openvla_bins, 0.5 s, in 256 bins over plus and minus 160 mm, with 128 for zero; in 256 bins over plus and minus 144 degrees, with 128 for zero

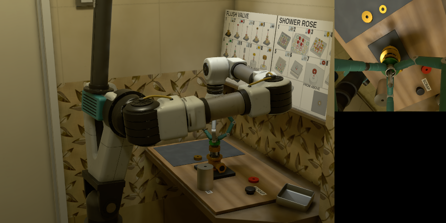R 175 127 1754, 2 96 27, 79 15 -60, 18, tips 0 -15 167, 14 8 168, -13 8 168. Camera 727, -2 -96 -27

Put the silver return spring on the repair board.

128 98 120 128 128 128 3 128 129 127 127 127 127 129 128 127
